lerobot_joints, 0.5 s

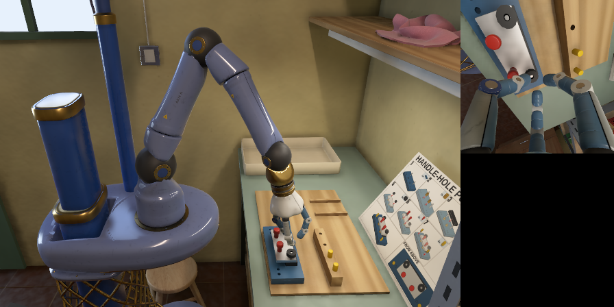R joints -27 22 -48 132 42 24 -4, 434 -105 119, 23 -7 -97, 63 -75 20, 22, tips 0 -20 146, 16 9 145, -16 9 145. Torso joints 520. Base. Camera 229 -823 744, 4 89 -45, 100 -5 -1
{"j1.pos": -27.3, "j2.pos": 21.7, "j3.pos": -48.1, "j4.pos": 132.1, "j5.pos": 41.7, "j6.pos": 24.4, "j7.pos": -4.5, "grip.pos": 15, "thumb_x.pos": 0.0, "thumb_y.pos": -19.5, "thumb_z.pos": 145.6, "index_x.pos": 16.1, "index_y.pos": 9.5, "index_z.pos": 145.5, "middle_x.pos": -16.3, "middle_y.pos": 9.2, "middle_z.pos": 145.3, "t1.pos": 520.0, "forward.pos": 0.0, "left.pos": 0.0, "turn_left.pos": 0.0}

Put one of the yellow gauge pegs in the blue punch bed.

{"j1.pos": -13.3, "j2.pos": 44.5, "j3.pos": -44.7, "j4.pos": 99.1, "j5.pos": 41.0, "j6.pos": 49.1, "j7.pos": -2.5, "grip.pos": 11, "thumb_x.pos": 0.0, "thumb_y.pos": -17.3, "thumb_z.pos": 145.5, "index_x.pos": 10.7, "index_y.pos": 6.5, "index_z.pos": 144.5, "middle_x.pos": -10.9, "middle_y.pos": 6.3, "middle_z.pos": 144.4, "t1.pos": 519.6, "forward.pos": 0.1, "left.pos": 0.0, "turn_left.pos": 0.0}
